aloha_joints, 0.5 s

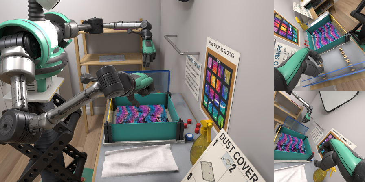R joints 14 46 24 100 103 -89 -53, 448 -348 299, 24 41 -88, 44 76 47, 17, tips 15 24 124, 16 69 126, 7 44 74, -10 40 66, -21 39 60. L joints 92 57 -86 83 111 -79 -56, 510 265 240, -7 19 -98, -15 97 19, 13, tips 15 -33 125, 23 -61 126, 6 -61 125, -10 -41 66, -22 -39 60. Torso joints 289. Base. Camera 414 -1032 613, 3 92 -39, 100 -4 -2
[1.603, 0.998, -1.500, 1.456, 1.936, -1.374, -0.975, 0.14, 0.015, -0.033, 0.125, 0.023, -0.061, 0.126, 0.006, -0.061, 0.125, -0.010, -0.041, 0.066, -0.022, -0.039, 0.060, 0.237, 0.796, 0.426, 1.742, 1.790, -1.550, -0.918, 0.18, 0.015, 0.024, 0.124, 0.016, 0.069, 0.126, 0.007, 0.044, 0.074, -0.010, 0.040, 0.066, -0.021, 0.039, 0.060, 0.289, 0.000, 0.000, 0.000]

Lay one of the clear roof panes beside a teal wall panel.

[1.560, 1.002, -1.497, 1.386, 1.948, -1.471, -1.176, 0.14, 0.015, -0.033, 0.125, 0.023, -0.061, 0.126, 0.006, -0.061, 0.125, -0.010, -0.041, 0.066, -0.021, -0.039, 0.060, 0.237, 0.795, 0.427, 1.743, 1.790, -1.550, -0.917, 0.17, 0.016, 0.024, 0.124, 0.016, 0.069, 0.126, 0.007, 0.044, 0.074, -0.010, 0.041, 0.065, -0.021, 0.039, 0.059, 0.289, 0.000, 0.000, 0.000]
